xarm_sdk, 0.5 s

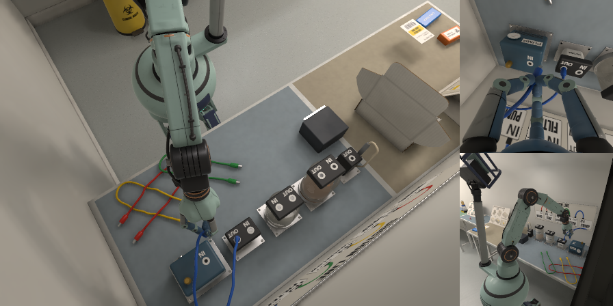R 510 -228 208, 34 -19 -92, 38 92 -5, 3, tips 0 -11 146, 6 3 144, -8 6 146. Base. Camera 670 -241 991, -35 22 -91, 56 83 -2
arm.set_servo_cartesian([510.5, -227.5, 208.1, -176.9, 22.8, 158.8])
arm.set_gripper_position(16)
arm.move_thumb(0.0, -11.0, 145.8)
arm.move_index(6.1, 3.2, 144.5)
arm.move_middle(-8.0, 6.4, 146.2)
base.move(0.0, 0.0, 0.0)

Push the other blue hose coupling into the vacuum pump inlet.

arm.set_servo_cartesian([560.8, -262.6, 185.1, -165.3, 23.9, 173.0])
arm.set_gripper_position(0)
arm.move_thumb(0.0, -7.7, 144.3)
arm.move_index(3.4, 1.5, 143.2)
arm.move_middle(-2.9, 1.6, 143.0)
base.move(-0.2, -0.1, 0.0)
